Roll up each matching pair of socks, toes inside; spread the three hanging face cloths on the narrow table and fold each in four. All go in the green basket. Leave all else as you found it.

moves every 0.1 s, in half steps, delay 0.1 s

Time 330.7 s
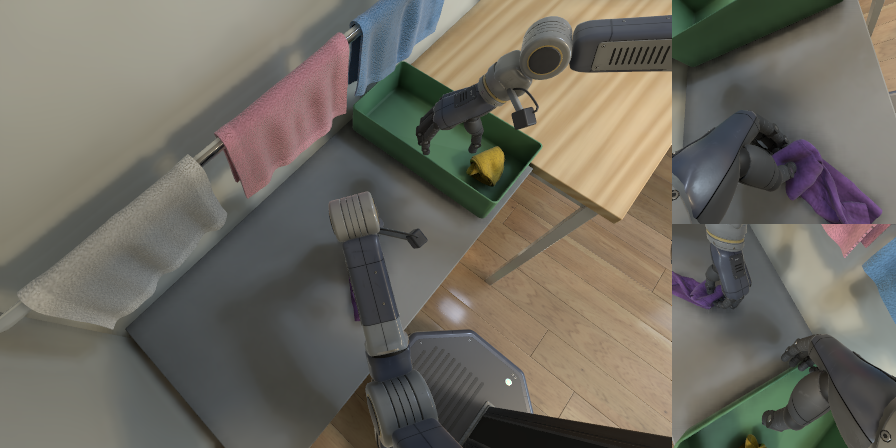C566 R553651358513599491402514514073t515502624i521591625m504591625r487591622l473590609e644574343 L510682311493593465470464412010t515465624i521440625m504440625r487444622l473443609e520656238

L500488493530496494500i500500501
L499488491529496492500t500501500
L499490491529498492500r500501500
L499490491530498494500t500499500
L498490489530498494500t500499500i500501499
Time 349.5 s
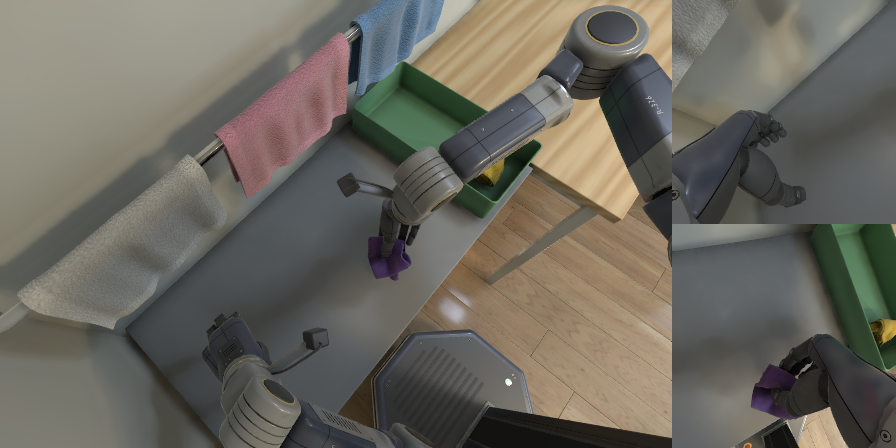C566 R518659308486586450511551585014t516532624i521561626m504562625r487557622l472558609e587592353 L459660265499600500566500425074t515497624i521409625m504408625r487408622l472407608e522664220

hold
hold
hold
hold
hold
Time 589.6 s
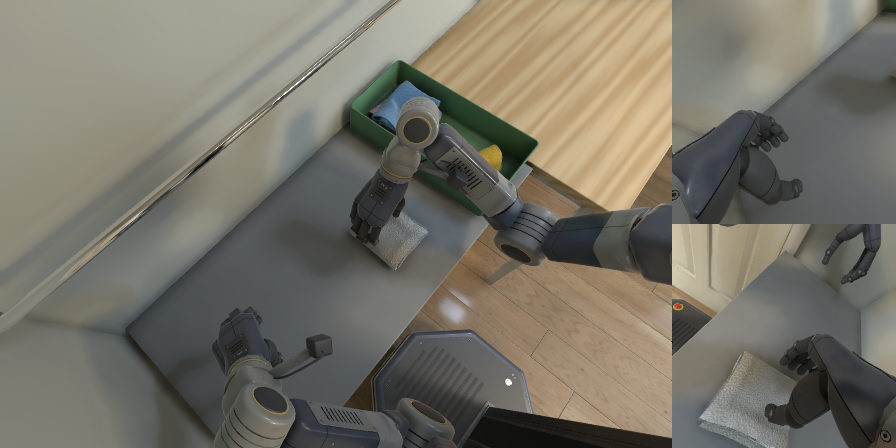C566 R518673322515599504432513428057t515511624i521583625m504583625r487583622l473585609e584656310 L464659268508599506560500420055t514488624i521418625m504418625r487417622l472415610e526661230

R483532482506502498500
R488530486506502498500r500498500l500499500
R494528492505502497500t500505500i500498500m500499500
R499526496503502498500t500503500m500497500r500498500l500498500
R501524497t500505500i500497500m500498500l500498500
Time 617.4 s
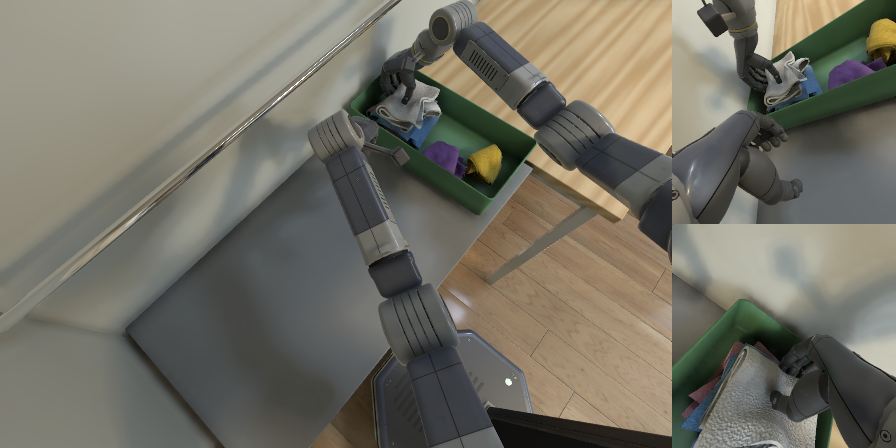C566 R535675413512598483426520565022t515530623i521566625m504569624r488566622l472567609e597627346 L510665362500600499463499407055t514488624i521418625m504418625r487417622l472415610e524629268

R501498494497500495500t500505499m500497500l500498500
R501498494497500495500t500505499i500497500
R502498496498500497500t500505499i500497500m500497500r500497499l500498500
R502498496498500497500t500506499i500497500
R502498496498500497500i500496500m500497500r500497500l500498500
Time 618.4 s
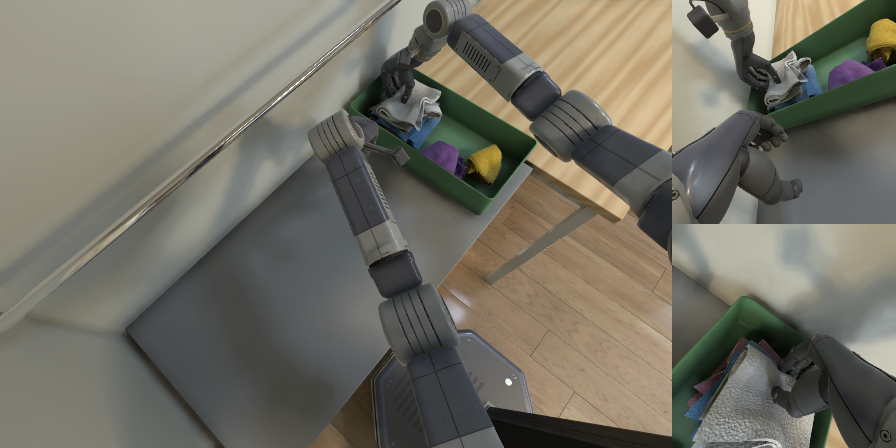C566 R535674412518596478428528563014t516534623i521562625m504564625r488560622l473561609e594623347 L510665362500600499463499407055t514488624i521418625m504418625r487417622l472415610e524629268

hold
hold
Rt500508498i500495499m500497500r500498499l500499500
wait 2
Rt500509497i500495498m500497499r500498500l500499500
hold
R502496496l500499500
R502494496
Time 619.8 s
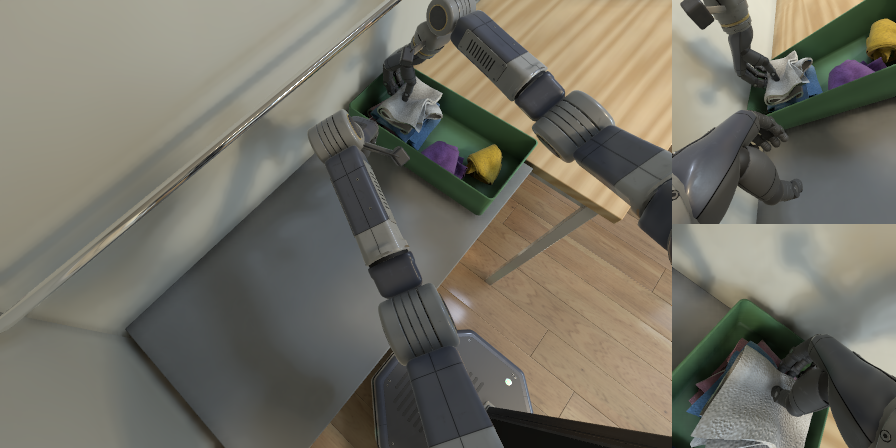C566 R536671411515597480427525564012t516535624i521561625m504562625r487558622l473559609e597625347 L510665362500600499463499407055t514488624i521418625m504418625r487417622l472415610e524629268

R501486494502500503500r500498500
R499490496502500503500t500509497l500499500
R502492496i500493498m501497499
R502494496501500502500t500510497
hold
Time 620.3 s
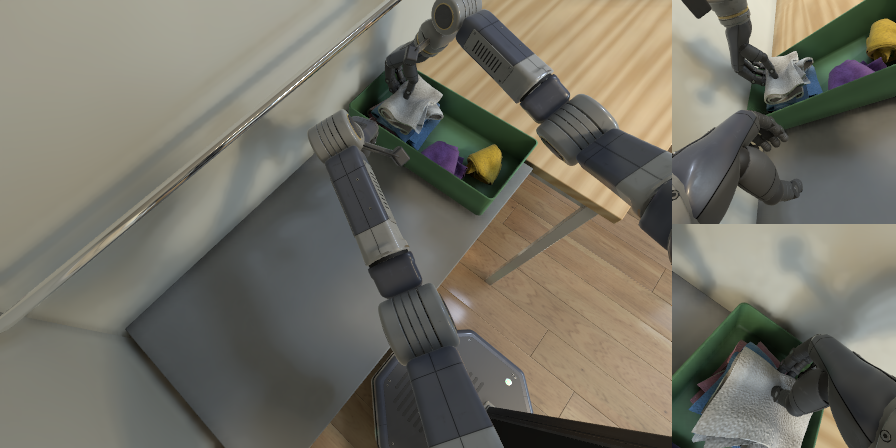C566 R536669411513597482427522564011t516534624i521561625m504561625r487557622l473558609e599626346 L510665362500600499463499407055t514488624i521418625m504418625r487417622l472415610e524629268

Rm500497499
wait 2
R499498498
R499500498
R499502498
R499504498
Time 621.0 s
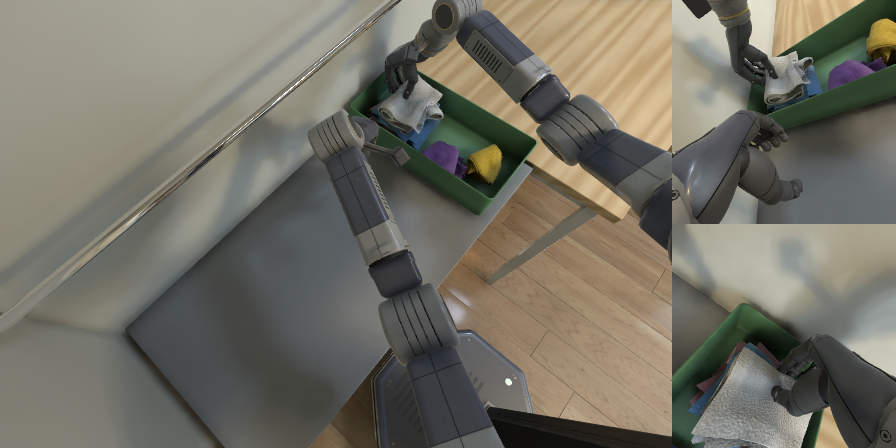C566 R536670411513597482427522564011t516534624i521561625m504561625r487557622l473558609e598626346 L510665362500600499463499407055t514488624i521418625m504418625r487417622l472415610e524629268

R497506499503500501500
R497506499
R497504499502500503500t500507498i500495499r500500499l500501500
R497502499t499500499i500500499m500501500r500505499l500506500
R497500499502500503500t499495501i500504500m500503501r500508499l500507500
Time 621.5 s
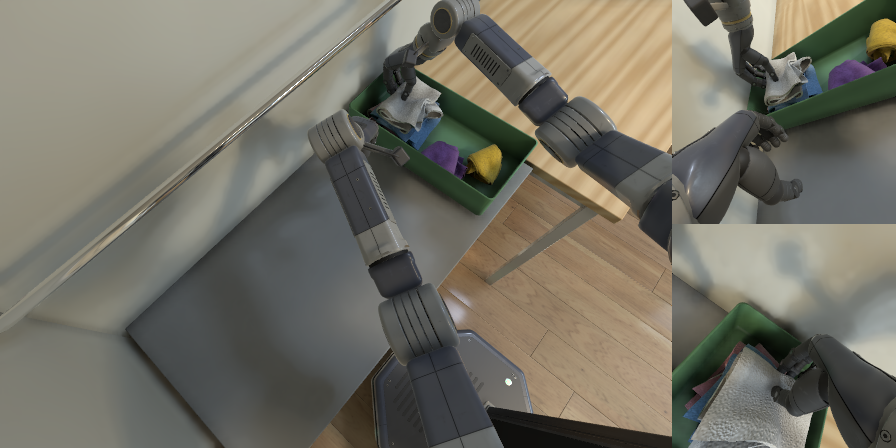C566 R535672412512598483426520565013t516534624i521561626m504561625r487558622l473559609e598627346 L510665362500600499463499407055t514488624i521418625m504418625r487417622l472415610e524629268

R497500499r500507500l500507500
R498500501504500502500t499493501i500506500m500506500r500507500l500508500
R497500502504500502500i500503500m500504500r500503500l500504500
R497500499502502503500t499492500i500505500m500505500r500505500l500506500
R497498499502500503500t500497500i500501500m500501500r500502500l500502500
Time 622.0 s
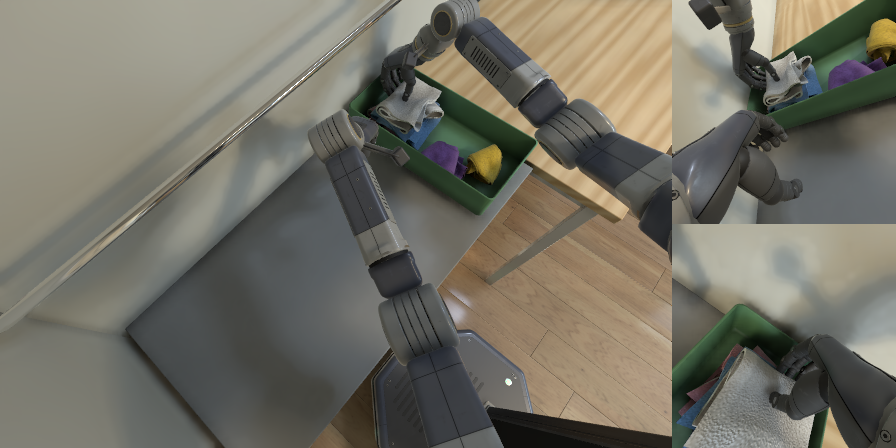C566 R534672413509598485426517565028t515525625i521568625m504568626r487567621l473569609e598628345 L510665362500600499463499407055t514488624i521418625m504418625r487417622l472415610e524629268

R498498501502500503500t500496500i500504500m500504500r500505500l500505500
R497498499502500503500t500499500i500502500m500502500r500503500l500503500
R499498498t500498500i500504500m500503500r500504500l500504500
R501498497503500501500e504496502
R501498497
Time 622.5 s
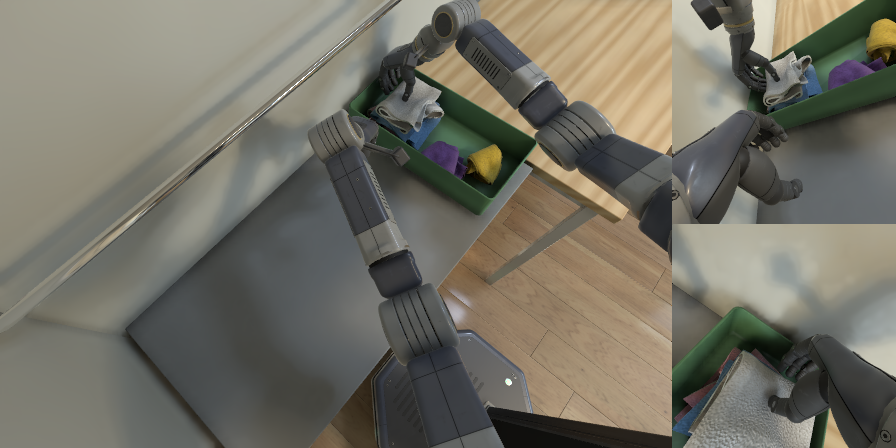C566 R533672414507599487426514565036t515521625i521572626m504572626r487573621l473575609e599628345 L510665362500600499463499407055t514488624i521418625m504418625r487417622l472415610e524628268

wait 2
Rt500501500i500499500r500499500l500499500
R501498497499500498500t500503500m500499500r500497500l500497500
R502498496t500502500i500498500m500498500r500498500l500498500
R501498494498500497500t500503500i500496500m500496500r500497500l500498500
R503500493496500498500t500505499i500497500m500498500r500494500l499494500
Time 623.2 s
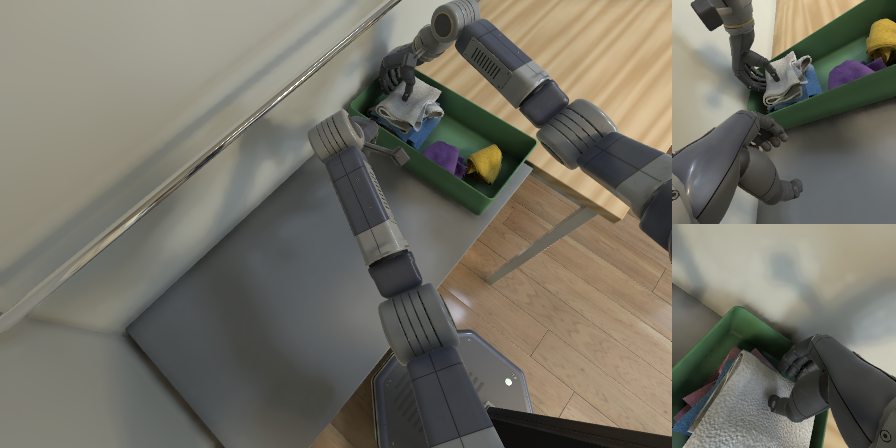C566 R534672414508599487426515565033t515523625i521572625m504571626r487571621l473573609e599627346 L510666362500600499463499407055t514488624i521418625m504418625r487417622l472415610e524628268

R503500493496500498500t500504500i500497500m500496500r500497500l499498500
R504498495497500495500t500504499m500498499r500494500l500494500
R501498494497500495500t501508498i500496499m500497499
R503498493497500495500t501512497i500493499m500496499r500495500l500495500
R503496493497500495500
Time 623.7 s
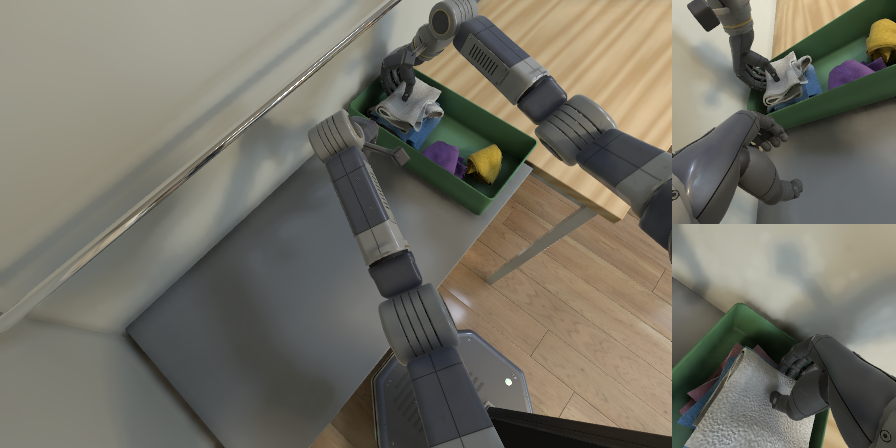C566 R534673413512598483426520565022t515530623i521566625m504567625r487564622l473566610e597626346 L510665362500600499463499407055t514488624i521418625m504418625r487417622l472415610e524628268

R503496493497500495500l500498500
R503498493497500495500t500506499i499497499m500498500r500498500l500498500
R502498496498500497500i499497499m500497500l500498500
R502498496498500497500t500506498i500496499r500498500l500498500
Rt500506498m500497499r500498500l500498500
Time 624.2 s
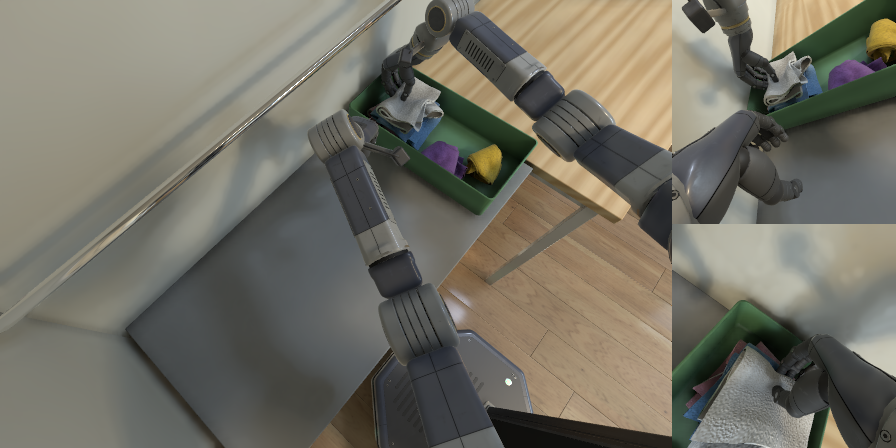C566 R535672412516597480427525564013t516535623i521563625m504564625r487561622l472563610e595623347 L510665362500600499463499407055t514488624i521418625m504418625r487417622l472415610e524628268

R499496496499500498500t500507498i500496499r500498500
hold
R502496496497500499500l500499500
Ri500496499
R499496496499500498500m500497499r500499500
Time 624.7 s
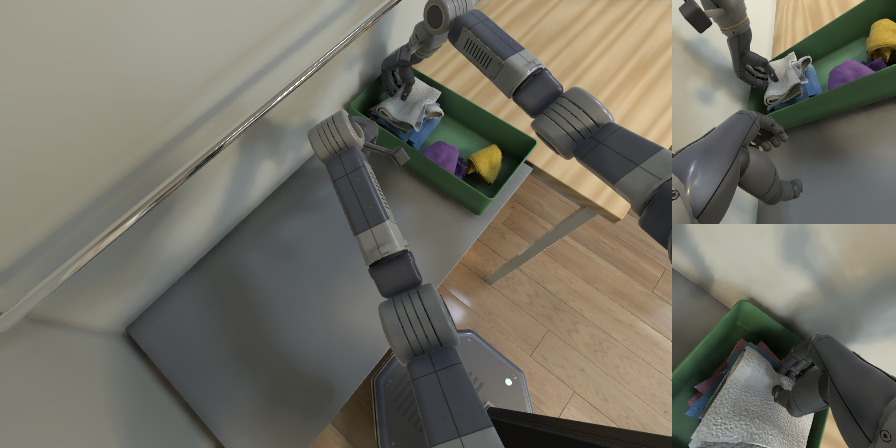C566 R535672412517596478428528563012t516535623i521562625m504563625r487559622l472561610e595622348 L510665362500600499463499407055t514488624i521418625m504418625r487417622l472415610e524628268

hold
hold
hold
hold
R502494496
R502490496501500502500
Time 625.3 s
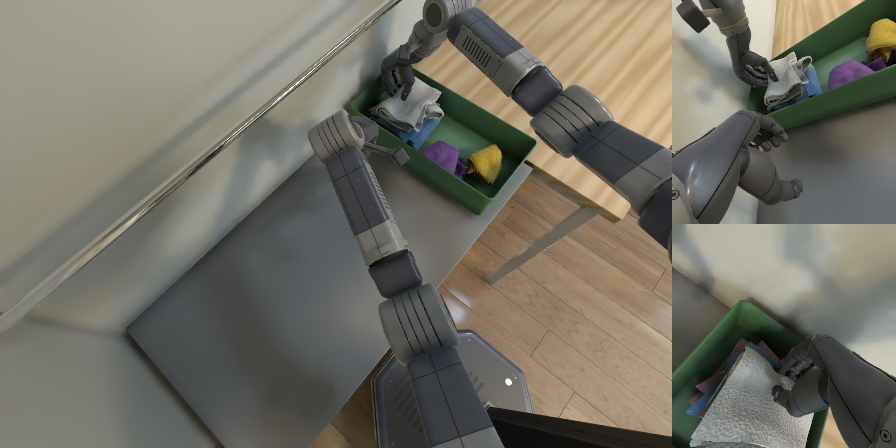C566 R535671412518596478428528563012t516535623i521562625m504562625r487559622l473561610e594622348 L510666362500600499463499407055t514488624i521418625m504418625r487417622l472415610e524628268

R504488495504500502500
R503484493505500504500
R504480492505500507500
R504476492505500507500
R506476491506500505500
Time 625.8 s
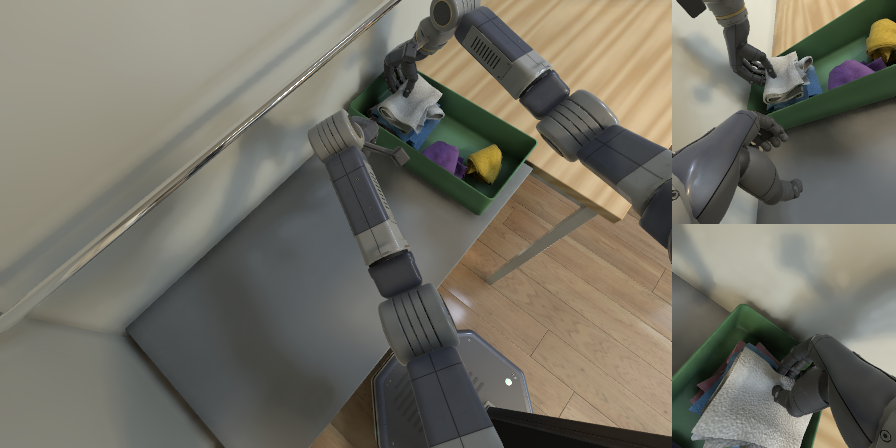C566 R536667411514597481427523564012t516535623i521562625m504562625r487559622l473561610e599625347 L510665362500600499463499407055t514488624i521418625m504418625r487417622l472415610e524628268

R508476490506500505500i500495499l500499500
R508474490503500505500
R508474490502500503500r500499500
R508474487t500507498
R511472488501500502500
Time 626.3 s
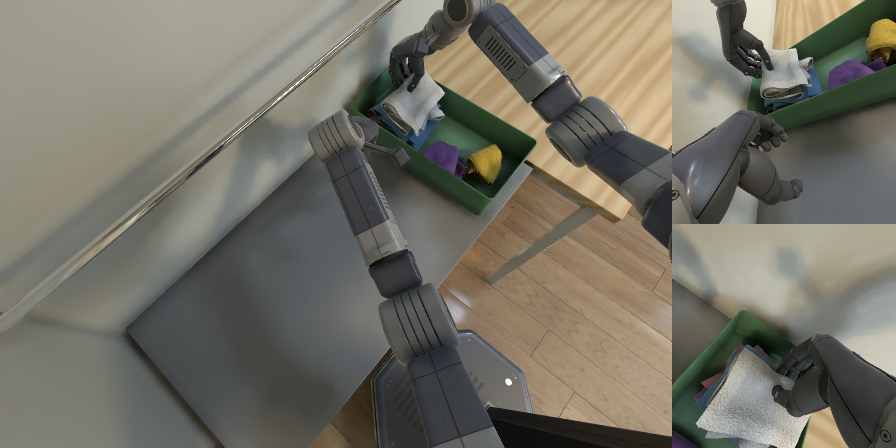C566 R538661409510598485426518565011t516536623i521562625m504562625r487559622l473560610e603627346 L510666362500600499463499407055t514488624i521418625m504418625r487417622l472415610e524628268

R511472488502500503500
R511474485
R513474484
R513476484
R513476484500502500500e514496503
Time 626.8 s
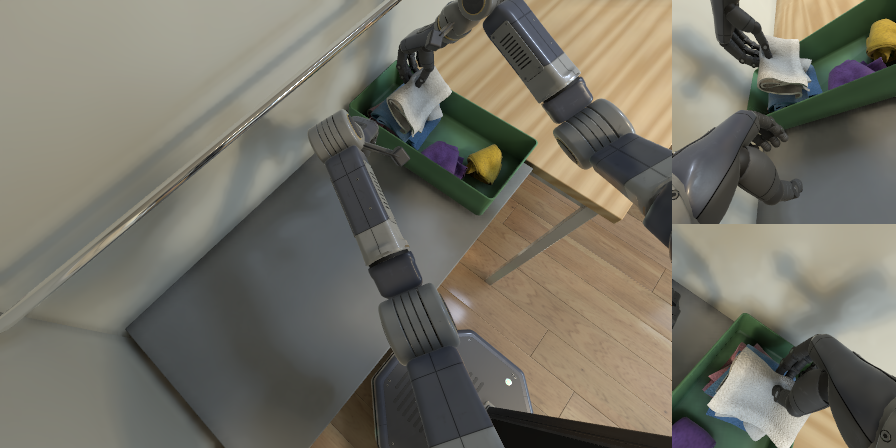C566 R542654406508599486426516565011t516536623i521562625m504562625r487558622l473560609e607628345 L510666362500600499463499407055t514488624i521418625m504418625r487417622l472415610e524628268

R515476483e514494503
R515476483
R516480482499500498500
R516484482499502498500
R516488482499502498500
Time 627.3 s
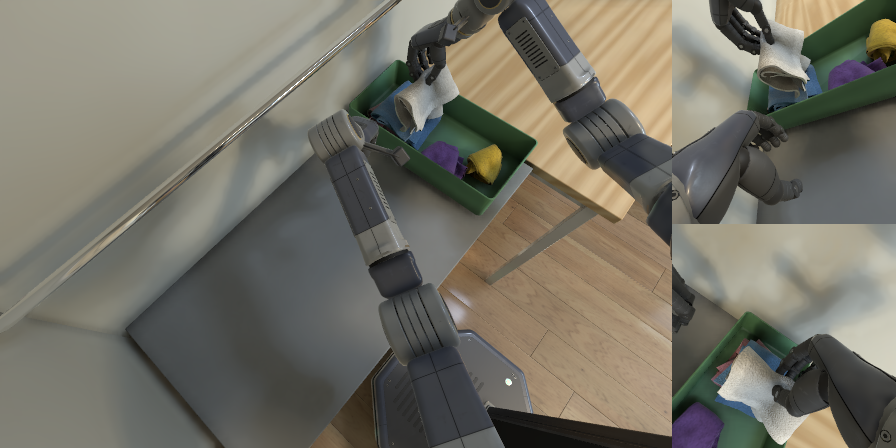C566 R546649402509599485427516566011t516536623i521562625m504562625r487558622l473560609e611628345 L510666362500600499463499407055t514488624i521418625m504418625r487417622l472415610e524628268

R518492480498502497500
R517494479495502496500
R517496479495500496500
R519496478497500495500
R517496479497502495500
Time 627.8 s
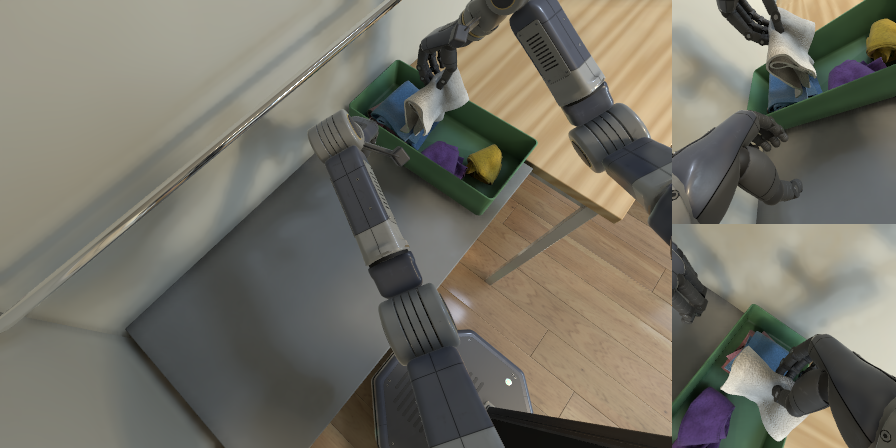C566 R551648397512598482428521566011t516535623i521562625m504562625r487558622l473560609e614630344 L510666362500600499463499407055t514488624i521418625m504418625r487417622l472415610e524628268

R514496481
R511498485498500497500
R508498487
hold
R502498496
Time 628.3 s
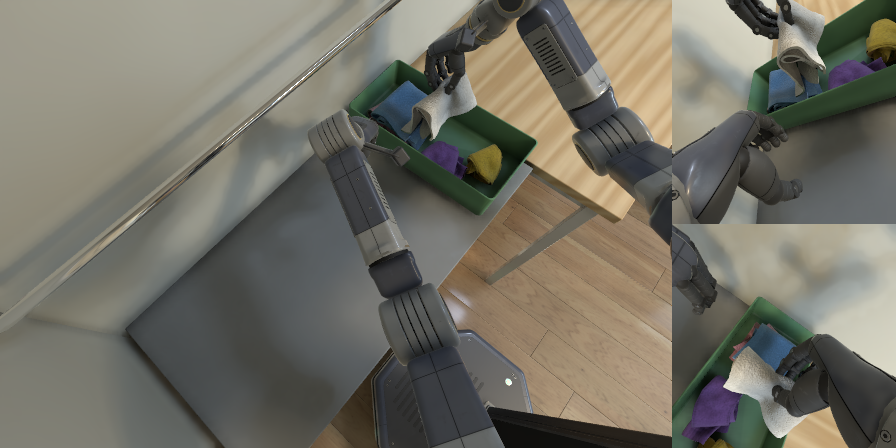C566 R554648394514597480429524567011t516535623i521562625m504562625r487558622l473560609e616631343 L510665362500600499463499407055t514488624i521418625m504418625r487417622l472415610e524628268

hold
hold
hold
hold
hold
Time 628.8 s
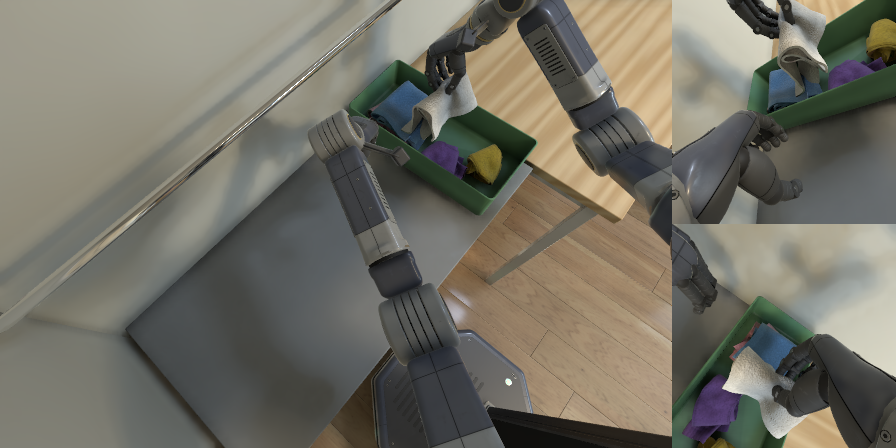C566 R554648394514597480429524567011t516535623i521562625m504562625r487558622l473560609e616631343 L510665362500600499463499407055t514488624i521418625m504418625r487417622l472415610e524628268

hold
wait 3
R501498494
R504496492
R509496489499500498500
R510494486
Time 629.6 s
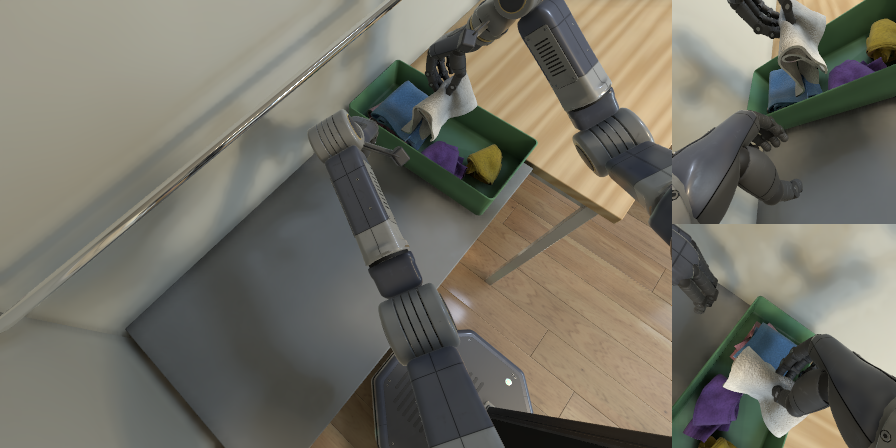C566 R555648393514597480429524567011t516535623i521562625m504562625r487558622l473560609e616631343 L510666362500600499463499407055t514488624i521418625m504418625r487417622l472415610e524628268

R510494483497500499500
R515494483496500498500
R515494483498500497500
R514494481498500497500
R512496482e512498499
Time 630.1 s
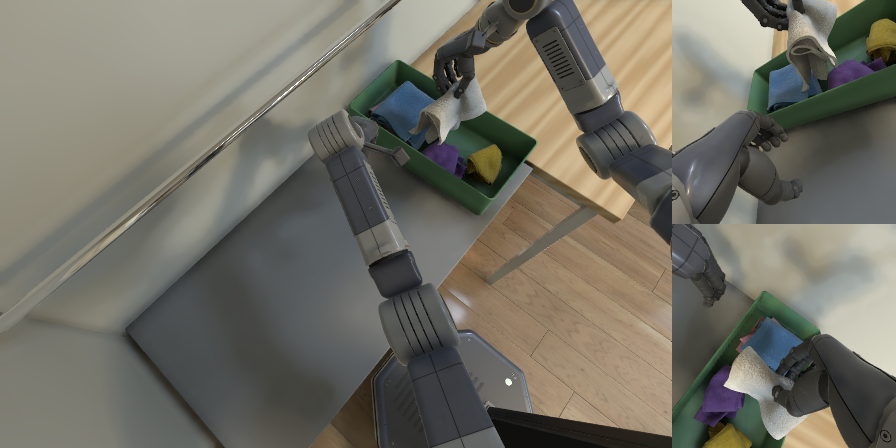C566 R558647389516596478430527566011t516535623i521562625m504562624r487558622l473560609e618632342 L510666362500600499463499407055t514488624i521418625m504418625r487417622l472415610e524628268

R510496486499500498500
R509496489t500508498
R506496491499500498500
Rr500499500
Rm500497500l500499500
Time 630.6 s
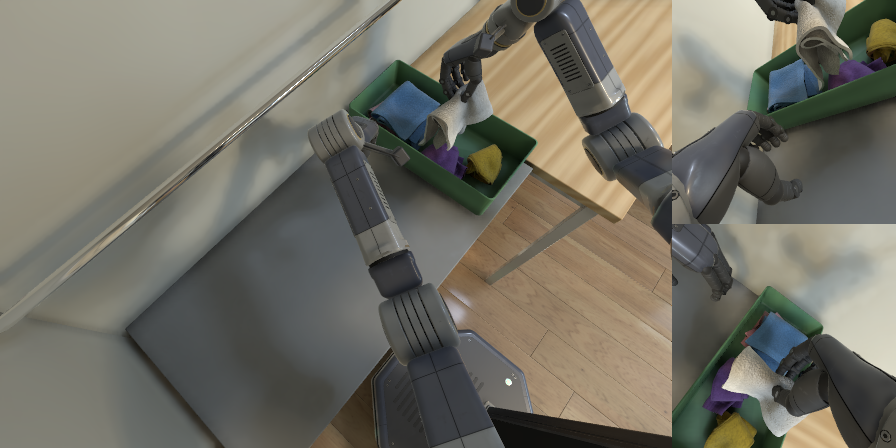C566 R561646387518596477430529566011t516536623i521562625m504562624r487558622l473560609e620632342 L510665362500600499463499407055t514488624i521418625m504418625r487417622l472415610e524628268

Ri499495499
hold
Rt500509498i500494499m500497499r501498499
Rl500499500
Ri500494498m500496499
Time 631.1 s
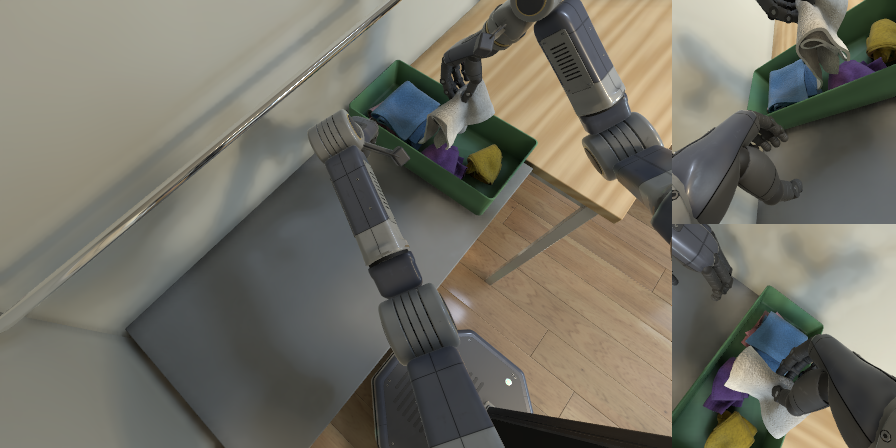C566 R561646387518596477430529566011t516535624i521561625m504561625r487557622l473559609e620632342 L510665362500600499463499407055t514488624i521418625m504418625r487417622l472415610e524628268

Rt500510497i500493498r500498500l500498500
hold
Rm501496499
Ri499493498
hold
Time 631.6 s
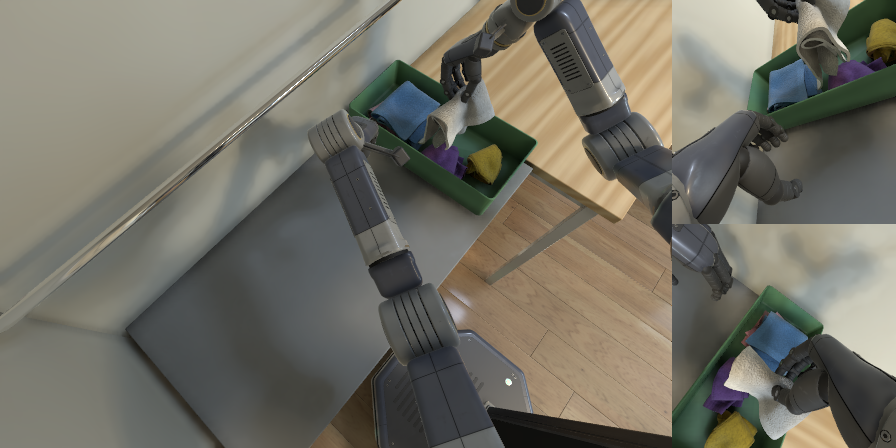C566 R561646387518596477430529566010t516535624i521561625m504560626r488556622l473557609e620632342 L510666362500600499463499407055t514488624i521418625m504418625r487417622l472415610e524628268

Rt500511497
Rm500496498r500498500
hold
Rl500499500
Rm500496499
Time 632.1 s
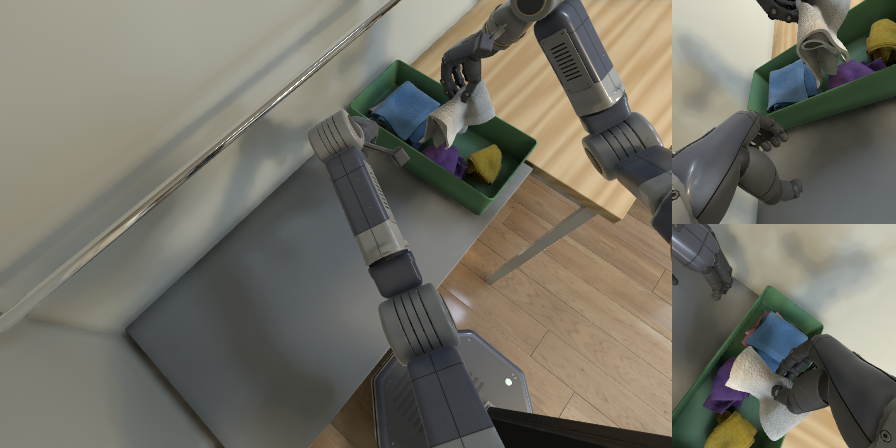C566 R561646387518596477430529566010t516536624i521561626m504560625r488555622l473557609e620632342 L510666362500600499463499407055t514488624i521418625m504418625r487417622l472415610e524628268

hold
Ri500492498
Rt500511496m500495498
hold
Rt500512496
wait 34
R501502497
R501506497
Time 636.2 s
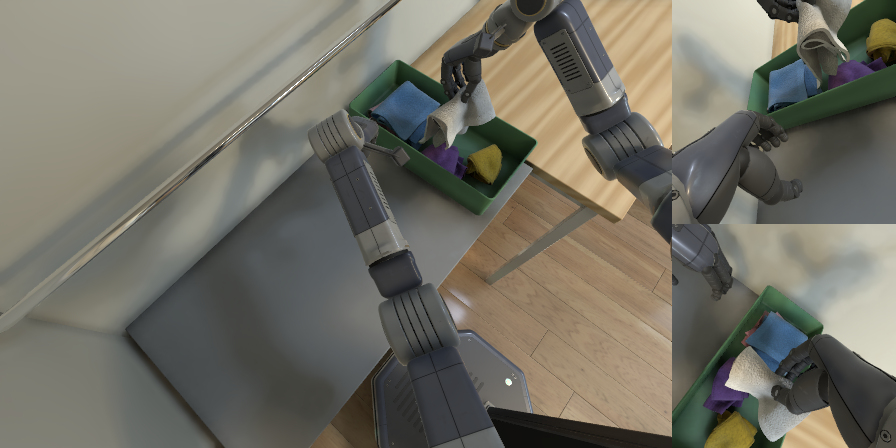C566 R561646387518596477430529566010t516535624i521560626m503560625r488555622l473556609e620632341 L510665362500600499463499407055t514488624i521418625m504418625r487417622l472415610e524628268

R501510497
R501512497
R501514497
R501516497
R499514498
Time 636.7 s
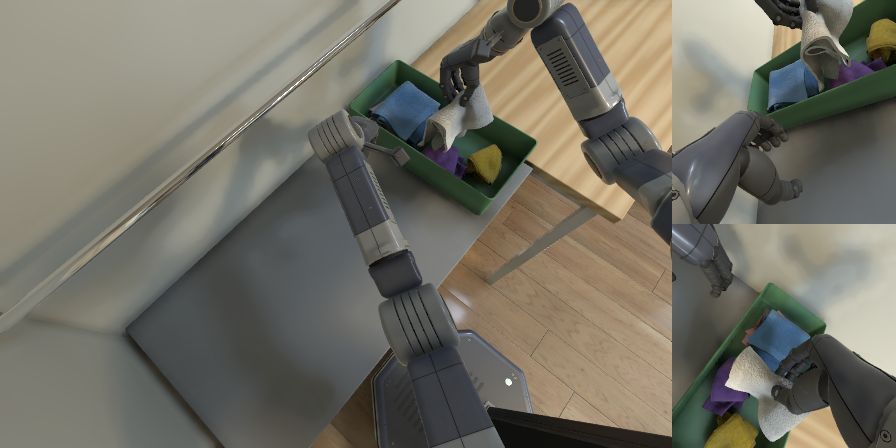C566 R561650387518596477430529566010t516535624i521560626m503560625r488555622l473556609e620635340 L510665362500600499463499407055t514488624i521418625m504418625r487417622l472415610e524628268

R497512499
R492510503
R488510508
R485506510
R485504510
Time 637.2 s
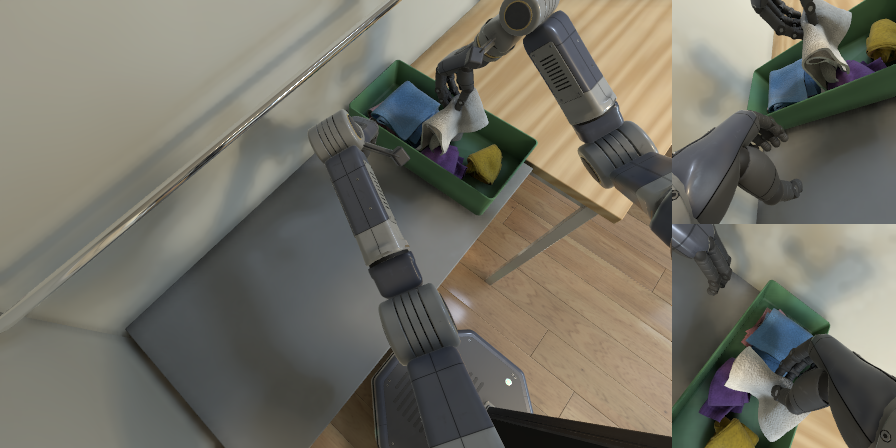C566 R558654389518596477430529566010t516535624i521560626m503560625r488555622l473556609e619635340 L510666362500600499463499407055t514488624i521418625m504418625r487417622l472415610e524628268

R488502511501500502500
R488500511
R487500509
R485500510
R486498512503500501500
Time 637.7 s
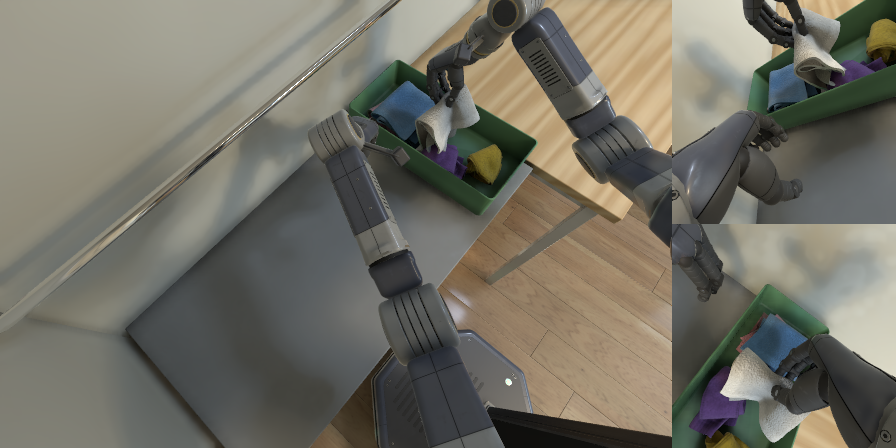C566 R555655392517596477430529566010t516535624i521560626m503560625r488555622l473556609e616633342 L510665362500600499463499407055t514488624i521418625m504418625r487417622l472415610e524628268

R486498512
R488498508
R490498507501500502500
R492498506
R494498502
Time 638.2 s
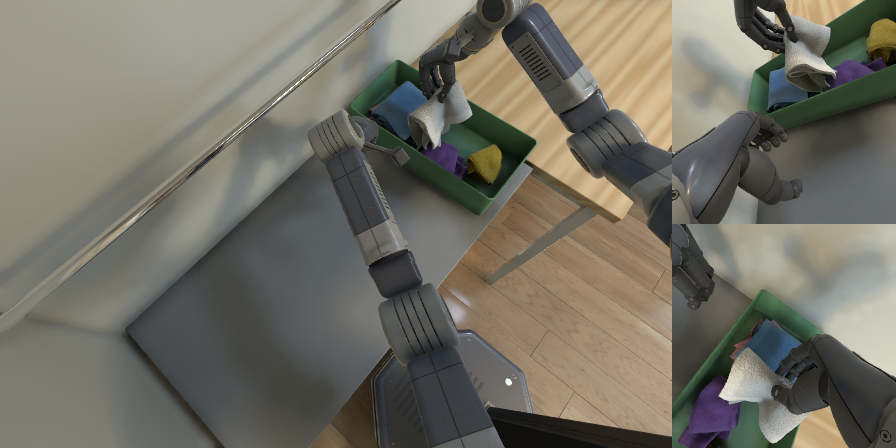C566 R551655395517596478430527566010t516535624i521561626m503560625r488555622l473556609e613632343 L510666362500600499463499407055t514488624i521418625m504418625r487417622l472415610e524628268

R497496499
R499496498
hold
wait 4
R499498498
R496498501
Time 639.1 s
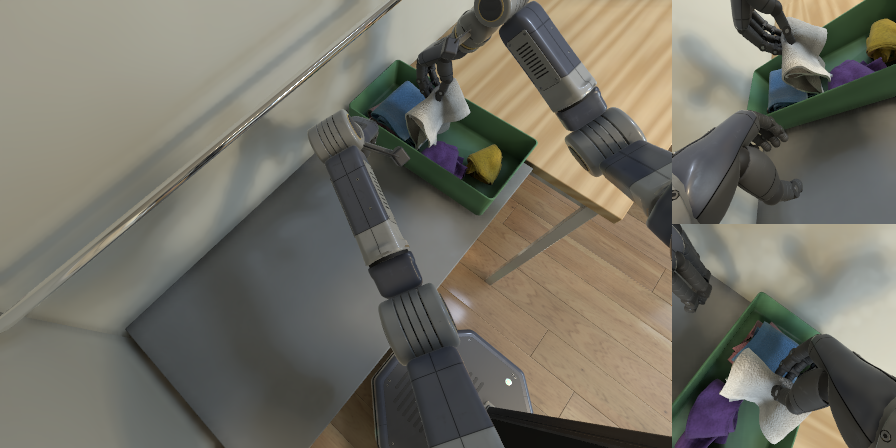C566 R551655396516596478430527566010t516535624i521561626m503560625r488555622l473556609e613631343 L510665362500600499463499407055t514488624i521418625m504418625r487417622l472415610e524628268

R493498505501500502500
R490500507502500503500
R488500508
R488500508504500502500
R487502509
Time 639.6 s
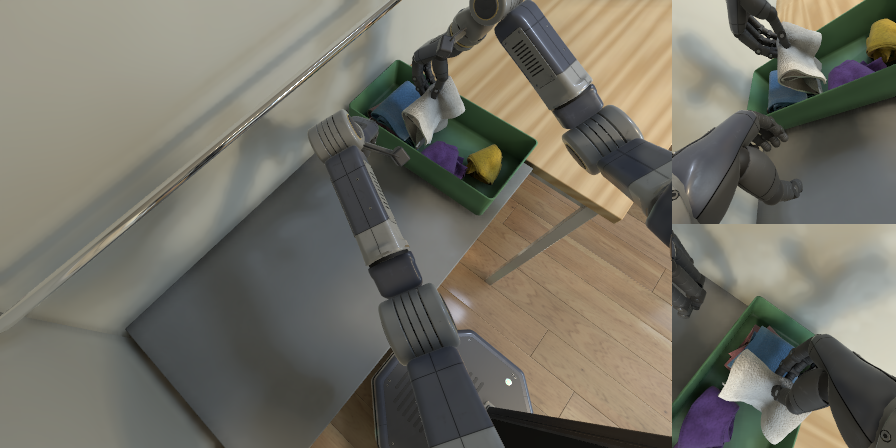C566 R547656399514597480429524566009t516536624i521561626m503560625r488555622l473556609e611630344 L510666362500600499463499407055t514488624i521418625m504418625r487417622l472415610e524628268

R487502509502500503500
R490502510502500503500
R490502510504500502500
R488502508504500502500
R488504508
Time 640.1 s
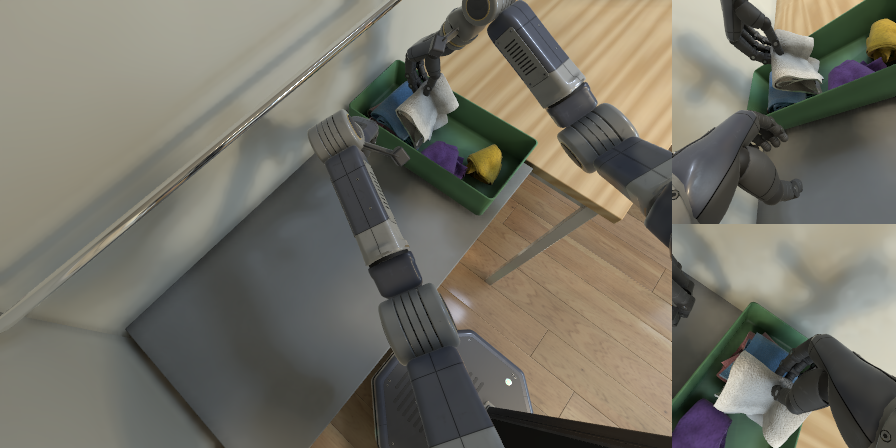C566 R544657402512597482429522567009t516536624i521561626m503560625r488555622l473556609e609630345 L510665362500600499463499407055t514488624i521418625m504418625r487417622l472415610e524628268

R488506508501502502500
R488506508504502502500
R488506508504500502500
R490508507
R491508508501500502500
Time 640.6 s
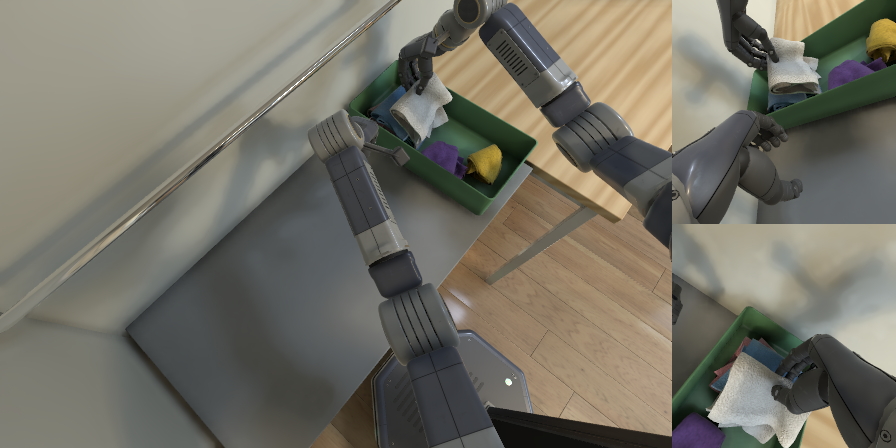C566 R541659405511598483429520567009t516536624i521561626m503560625r488555622l473556609e606629345 L510665362500600499463499407055t514488624i521418625m504418625r487417622l472415610e524628268

R492508506
R494504502501500502500
R497502499
hold
hold
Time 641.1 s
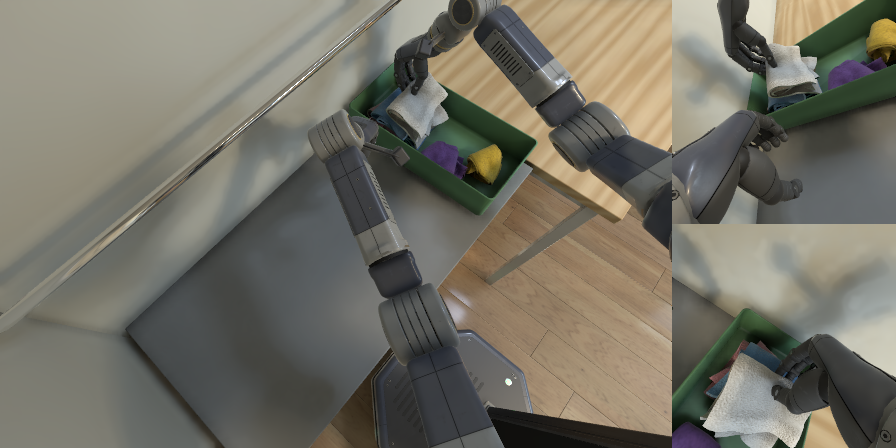C566 R540661407510598483429519567009t516536624i521561626m503560626r488555622l473556609e605629345 L510665362500600499463499407055t514488624i521418625m504418625r487417622l472415610e524628268

hold
R501500497
R501504497
R501506497499500498500
R501508497498500497500e497490507
R501512497498500497500
R501514497498500497500
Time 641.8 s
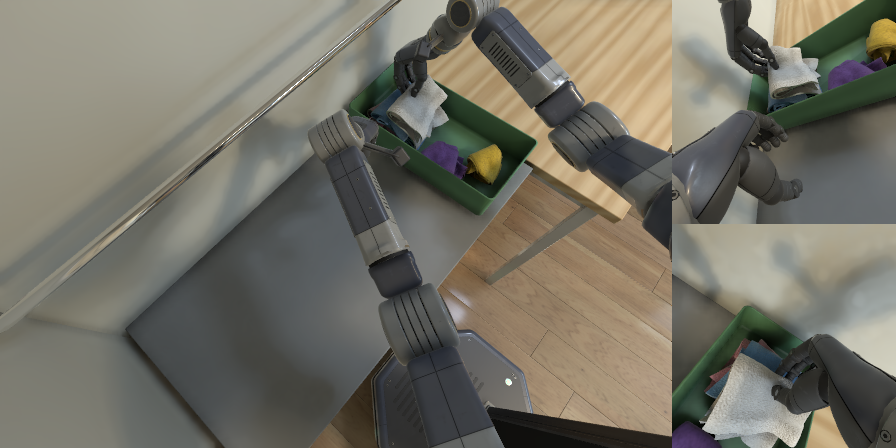C566 R540663407512598482429521567009t516536624i521561626m503560625r488555622l473556609e605629345 L510666362500600499463499407055t514488624i521418625m504418625r487417622l472415610e524628268

R499514496497500495500
R499514496497500495500
R499516496496500498500
R501514497496500498500
R501512497498500497500
